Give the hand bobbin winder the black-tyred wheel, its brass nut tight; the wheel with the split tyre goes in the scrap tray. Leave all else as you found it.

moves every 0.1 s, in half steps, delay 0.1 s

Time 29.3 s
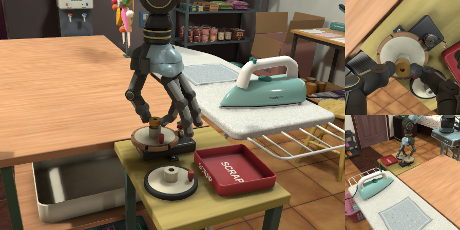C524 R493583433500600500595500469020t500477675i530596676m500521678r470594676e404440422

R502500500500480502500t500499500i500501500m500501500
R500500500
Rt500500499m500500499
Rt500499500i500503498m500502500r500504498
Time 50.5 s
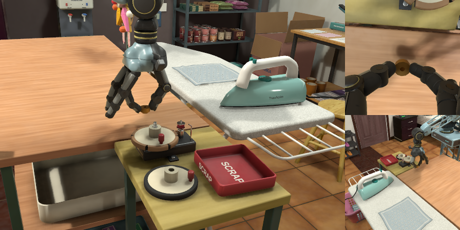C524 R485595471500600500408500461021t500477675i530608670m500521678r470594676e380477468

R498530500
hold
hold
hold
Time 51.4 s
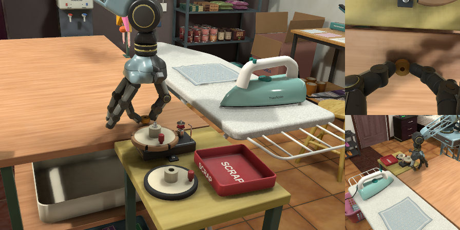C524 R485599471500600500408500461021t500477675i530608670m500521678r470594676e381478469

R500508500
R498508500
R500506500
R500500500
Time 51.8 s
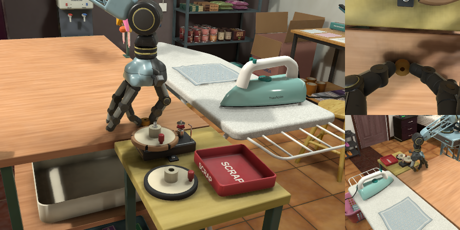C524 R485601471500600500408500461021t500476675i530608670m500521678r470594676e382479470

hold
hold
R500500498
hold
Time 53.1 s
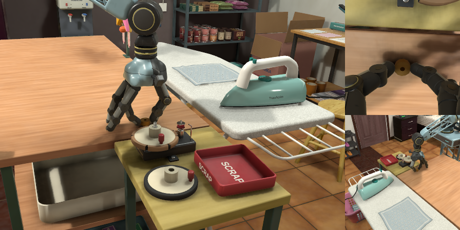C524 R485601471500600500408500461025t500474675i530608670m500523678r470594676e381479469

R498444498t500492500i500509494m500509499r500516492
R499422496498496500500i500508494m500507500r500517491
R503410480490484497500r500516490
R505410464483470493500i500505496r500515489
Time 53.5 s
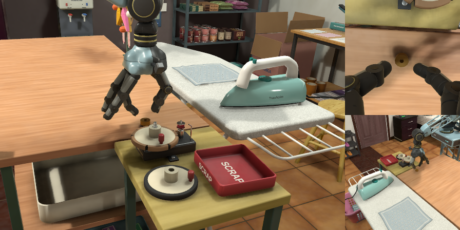C524 R485590470500600500408500460039t500468675i530614666m500531678r470608670e379474467

R507434451475458488500i500505496r500512490
R507460440472450484500r500508493
R508484436473446480500i500505496
R506494434475446476500i500505496r500502498
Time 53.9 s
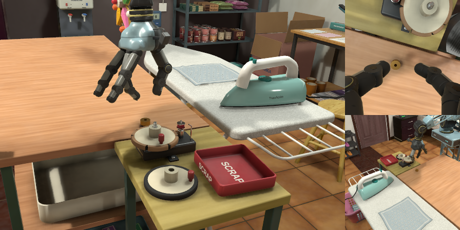C524 R486576461510599486422499437042t500466675i530616664m500531678r470622659e371468464

R506500432476448474500i500505496
R506502434478448472500i500505495
R505502438482450473500i500504496r500501500
R503502438484452471500i500504496
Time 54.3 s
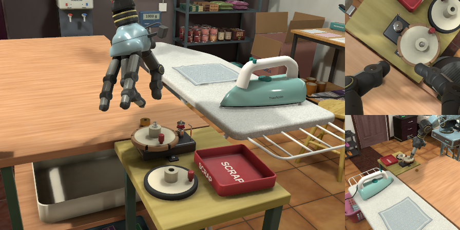C524 R488576446536591479455498411042t500466675i530621661m500531678r470624657e359460458

R502502444488456474500i500503497
R503504452491462476500
R504502462494472483500
R502502474496482487500i500503497
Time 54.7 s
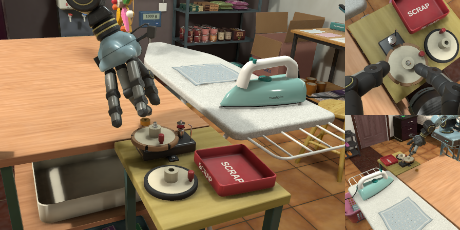C524 R489576437554583486480496402042t500466675i530619662m500531678r470625657e358451449

Ri500503497
Ri500503497
Ri500503497
hold
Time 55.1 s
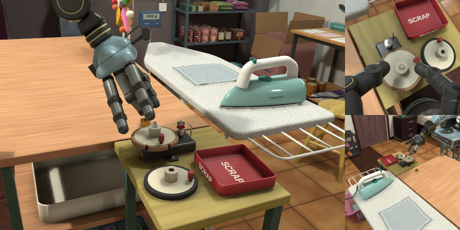C524 R490576434560579489488495401042t500466675i530617664m500532678r470625657e360446444

R500502498t500501501i500508493m500498500
R502510498t500501500m500497499
R502520498t500506499i500506495m500488497r500497502
R504534499t500502500i500506495m500499500r500499500
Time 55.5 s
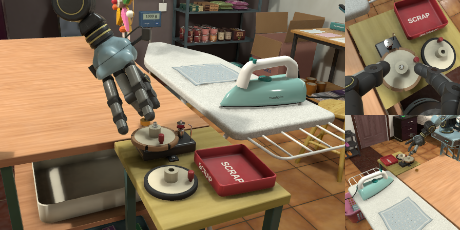C524 R490576433560579489487495401040t500466676i530619662m500530678r470625657e361446444

R506542499t500505499i500503497m500494499r500498501
R506542499t500499501i500505496m500505502r500502498
R504534499t500500501i500503497m500500501
R502526498t500503501m500498501
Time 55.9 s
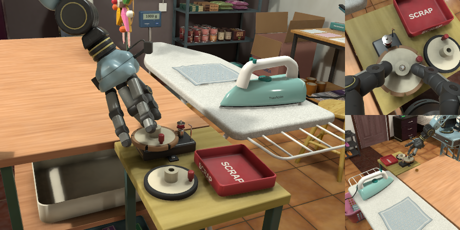C524 R491584433560579488487495401031t500470675i530621660m500525677r470623658e368448445

R502518498t500505500m500495500
R502510498t500505500m500495500
Rt500505500m500499500
R500500500t500505500
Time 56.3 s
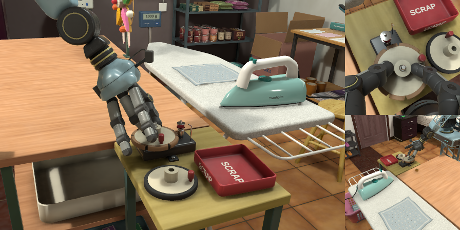C524 R492588433560579488487495401027t500473676i530621660m500523678r470624657e372448446

Rt500504499i500503497m500493498
Rt500512495i500500499m500477491r500497503
Rt500521491i500497503m500464483r500494505
Rt500524489i500494505m500462480r500492506
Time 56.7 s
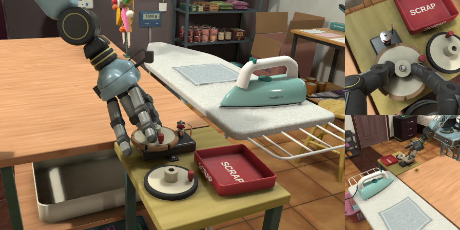C524 R492588433560579489487495401021t500476675i530618663m500521678r470622659e372448446

Rt500524489i500493505m500462481r500492506
R498496500i500493505r500492506
R498484500i500494504r500492505
R498470500i500494504r500492505
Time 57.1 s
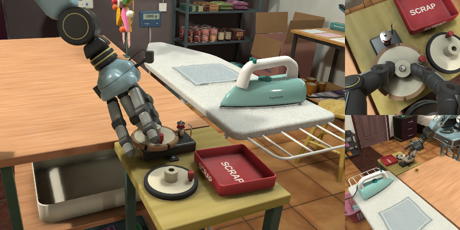C524 R492588433560579489487495401020t500477675i530611668m500521677r470612666e371448445

R500446500i500494504r500492505
R504428499500498500500i500495503r500493504
R522420491500492500500r500493504
R541428480500486500500i500498501r500493504e514458446
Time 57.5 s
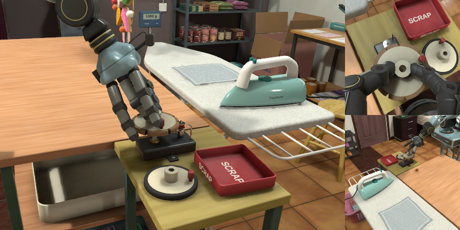C524 R492577433560580489489495401020t500477675i530605672m500521677r470604671e365446443

R548458475500484500500i500498501e543460444
R542484478500486500500i500497501r500494503e556468448
R537498481500488500500e561472446
R537498481500488498500i500497501e561474442
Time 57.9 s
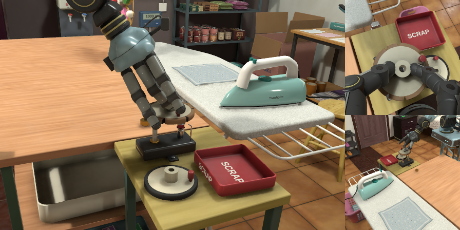C524 R501569429560580495499495400020t500477675i530601674m500521677r470597675e371438433

R537498481502488498500i500496502e562474438
R533498483502488500500i500495502r500499501
R531498484500490500500
R526498486500490500500
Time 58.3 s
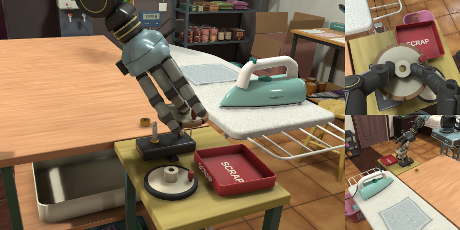C524 R508569425560580501507495400020t500477675i530596676m500521677r470595676e383433421

R524500487500490500500
R526498486502490500500
R526498488502492500500
R526498488502492500500
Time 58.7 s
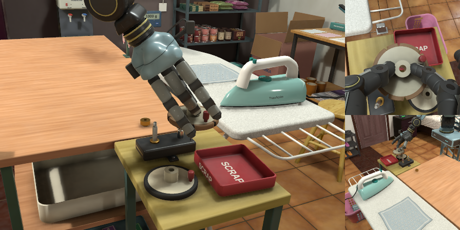C524 R514569422560580505514495401020t500477675i530595676m500521677r470595676e393430411

R524498487500490500500
R526498486500490500500
R526498488500490500500
R526498488502492500500
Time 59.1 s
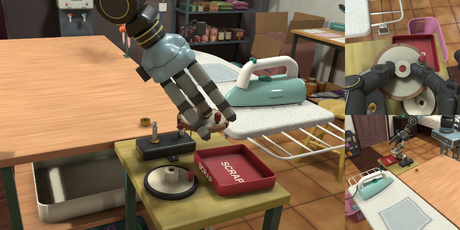C524 R520569420560580509521495402020t500477675i530595676m500521677r470595676e402429400

R524498485502492500500
R524496485500490500500
R526498488500490500500
R526498488500490500500
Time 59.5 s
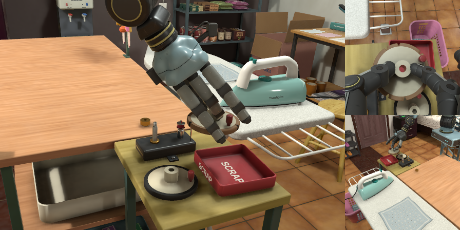C524 R525569418559580512526495404020t500477675i530595676m500521677r470595676e407429393

R526500486502492500500
R524504487502492500500
R524512487502492500500
R524516487500490500500
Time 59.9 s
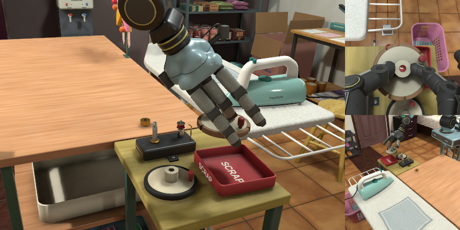C524 R530570415558580516532496405020t500477675i530595676m500521677r470594676e413430384

R524518487500492500500
R524518489500492498500
R522522489502492498500
R514546490
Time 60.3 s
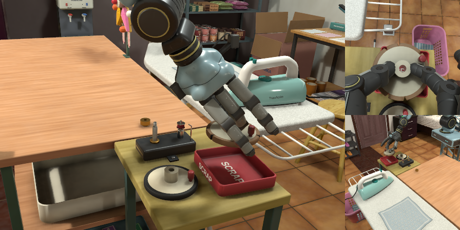C524 R535574413558579519537495407020t500477675i530595676m500521677r470594676e421432376

R505564497e561536457
R500564502e553534468
R498542500500500500500e536524477
R498518500
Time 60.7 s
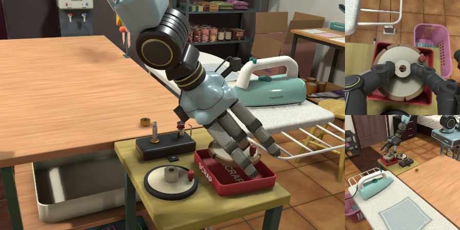C524 R536586412557579520539496408020t500477675i530595676m500521677r470594676e434440367

hold
hold
R498500498
R501512496
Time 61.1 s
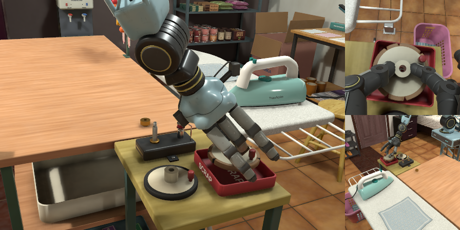C524 R536587412557579520539496408020t500477675i530595676m500521677r470594676e435440366

R501526494
R501538494
R501538496
R498530500e528522476
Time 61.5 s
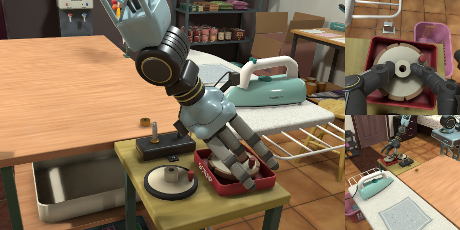C524 R537594411557580520539496408020t500477675i530595676m500521677r470594676e440444363

R500518500e519516479
Re510508487
R500500500
hold
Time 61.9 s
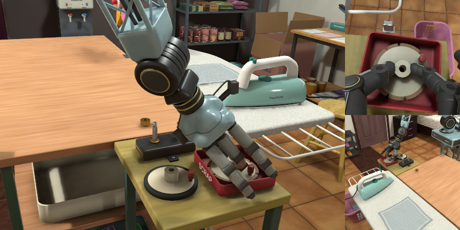C524 R537596411557579520539496408020t500477675i530595676m500521677r470594676e443446361

hold
R500502500t500518493m500471487
R500500500t500506498m500489497
Rt500499500m500500501
Rm500501500
hold
R500498500t500500499m500500499
R500486500t500497500m500502500
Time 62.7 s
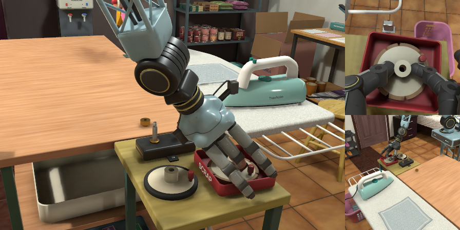C524 R537596411557579520539496408025t500475675i530595676m500523678r470594676e443446360

R498470500t500493500i500510495m500507500r500510495
R486450496t500490500i500519489m500509500r500517491
R469442491500504500500t500494500i500520488m500506500r500520488
R438452483500508500500i500518488r500516489
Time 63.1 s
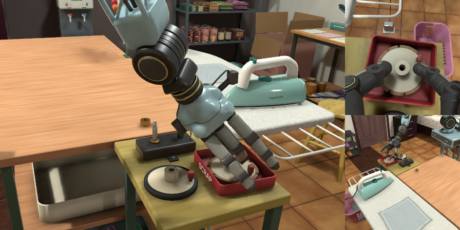C524 R535589410557579520539496408039t500468675i530608669m500530678r470607671e438442362

R408476478500512500500i500511492r500514490
R395492472500514502500i500507494r500510492
R395498470500516502500i500504496
R403502473500514502500
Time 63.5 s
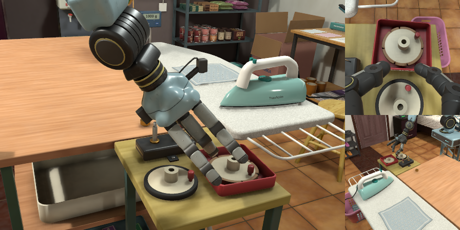C524 R517584405559579515530496405041t500466675i530622659m500531678r470623659e424433362

R414502477500512500500
R438502483500508500500r500501499
R459502488498506502500
R481502495
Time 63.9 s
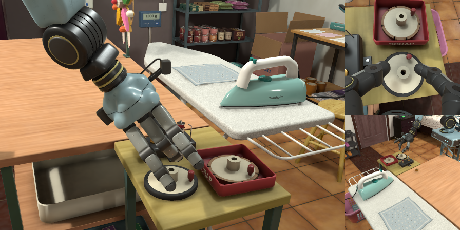C524 R501584401560579511523496403041t500466675i530624657m500531678r470624657e415428361

hold
hold
R500500498
Rt500501500m500498500
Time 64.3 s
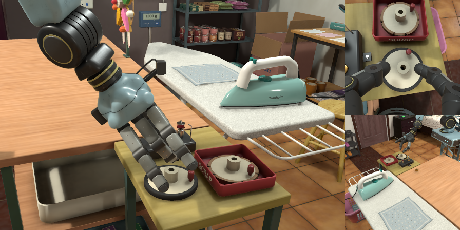C524 R500585401560580510522495403041t500466675i530624657m500531678r470625657e414428362

R502508498m500497499
R504520499t500506499i500496503m500489497r500496504
R507536497t500502500i500501500m500499500r500501500
R507544497t500504499i500499501m500494499r500498502
R507542497t500499501i500502499m500505502r500501499
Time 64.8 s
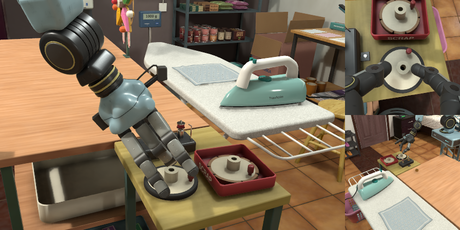C524 R500588400559580510522495403032t500469675i530623658m500525676r470624658e418430361

R506534499t500500501m500501501r500501499
R504524499t500503501m500498501
R502518498t500504500
R500510498t500505500m500495500
